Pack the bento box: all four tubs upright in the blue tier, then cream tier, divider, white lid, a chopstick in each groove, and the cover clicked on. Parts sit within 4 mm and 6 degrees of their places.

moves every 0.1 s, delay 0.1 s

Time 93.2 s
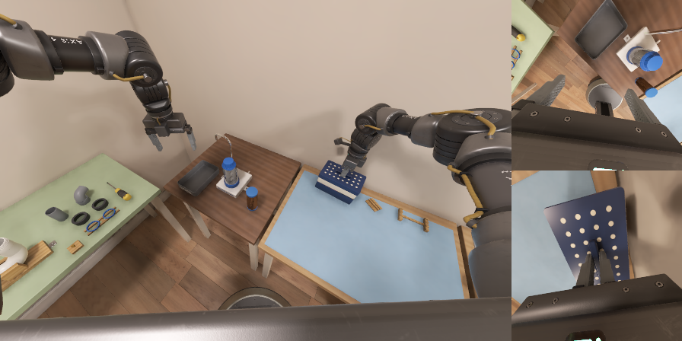C549 R603649376501600500560499580011e613554321 L432601367500600500600500503110e403512314

R500500499
R500501499
R500502500
R500501500499500500519
hold
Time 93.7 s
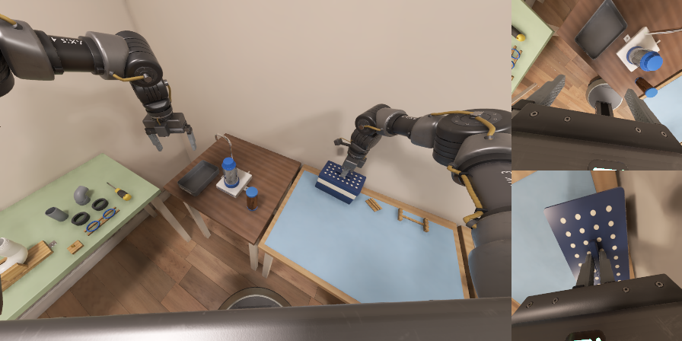C549 R603650376501600500560499580011e612555322 L432601367500600500600500503110e403512315

R500499500500500500500
hold
hold
hold
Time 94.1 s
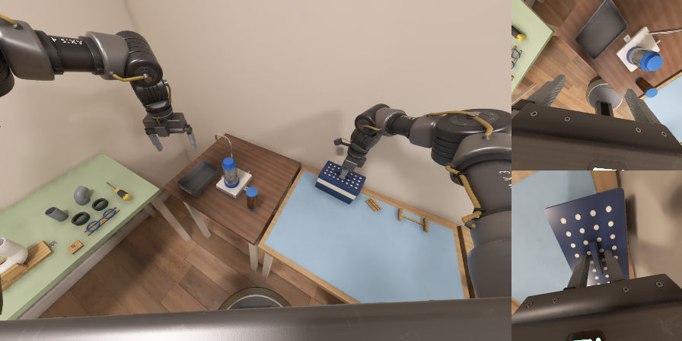C549 R603650376501600500560500580030e612555322 L432601367500600500600500503110e403513315

R500499500
R500494499
R500488498
R504484495
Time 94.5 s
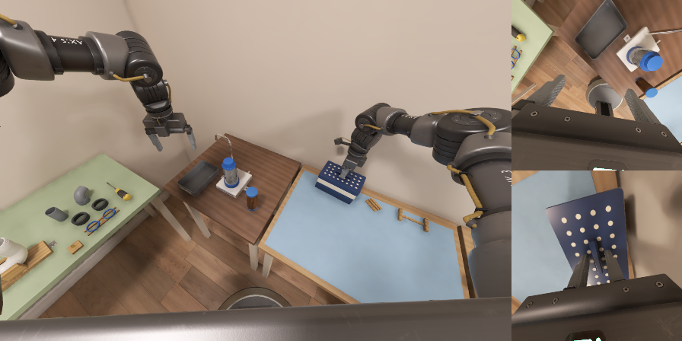C549 R603648376501600500560500580030e613553321 L432602367500600500600500503110e403513314

R510482489
R521483478
R531486467e541487471
R538489461500500501500e544486465
